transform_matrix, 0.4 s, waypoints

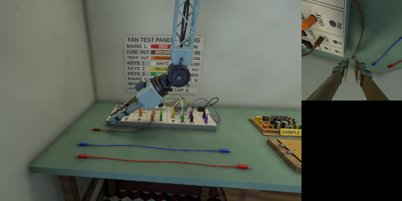R 574 -643 78, 79 -4 -61, -5 99 -14, 20. Base. Camera 361 2 416, 8 -93 -36, -100 -8 1
matrix: -0.609 -0.054 0.792 0.574 -0.144 0.989 -0.044 -0.643 -0.780 -0.141 -0.609 0.078; gripper: 0.020
base: 0.000 0.000 0.000

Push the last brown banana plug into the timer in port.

matrix: -0.502 0.073 0.862 0.584 0.033 0.997 -0.065 -0.635 -0.864 -0.004 -0.503 0.045
